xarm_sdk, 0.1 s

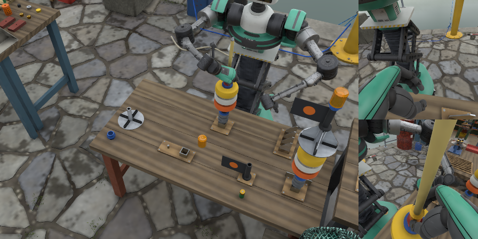R 463 -2 381, -44 -10 -89, -23 97 0, 20, tips 15 29 124, 24 63 126, 6 64 125, -10 40 61, -21 39 55. L 371 257 185, -22 41 -89, 87 49 0, 18, tips 15 -30 124, 23 -63 125, 6 -64 125, -10 -40 66, -21 -39 60. Base. Camera 1692 352 1523, -58 -30 -76, -44 90 -2
right.set_servo_cartesian([463.5, -1.5, 381.4, 179.8, -27.0, -166.8])
right.set_gripper_position(176)
right.move_thumb(15.1, 28.6, 124.0)
right.move_index(24.0, 62.7, 125.7)
right.move_middle(6.0, 64.3, 125.1)
right.move_ring(-9.6, 40.4, 61.4)
right.move_little(-20.7, 39.4, 55.1)
left.set_servo_cartesian([370.6, 257.1, 185.3, 179.7, -27.5, 119.2])
left.set_gripper_position(157)
left.move_thumb(14.7, -30.5, 124.2)
left.move_index(23.5, -62.8, 125.0)
left.move_middle(6.2, -63.6, 125.2)
left.move_ring(-9.7, -40.2, 65.8)
left.move_little(-21.3, -39.2, 59.5)
base.move(0.0, 0.0, 0.0)

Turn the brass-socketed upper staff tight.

right.set_servo_cartesian([464.3, -3.1, 381.0, 179.8, -26.9, -190.7])
right.set_gripper_position(42)
right.move_thumb(16.6, 44.5, 119.7)
right.move_index(22.1, 53.1, 122.9)
right.move_middle(5.9, 55.5, 122.1)
right.move_ring(-9.6, 40.4, 58.5)
right.move_little(-20.0, 39.9, 53.9)
left.set_servo_cartesian([370.6, 256.2, 185.7, 179.6, -27.5, 119.2])
left.set_gripper_position(159)
left.move_thumb(14.7, -30.2, 124.3)
left.move_index(23.5, -63.0, 125.0)
left.move_middle(6.2, -63.8, 125.2)
left.move_ring(-9.7, -40.2, 65.9)
left.move_little(-21.1, -39.2, 59.6)
base.move(-0.1, -0.1, 0.0)
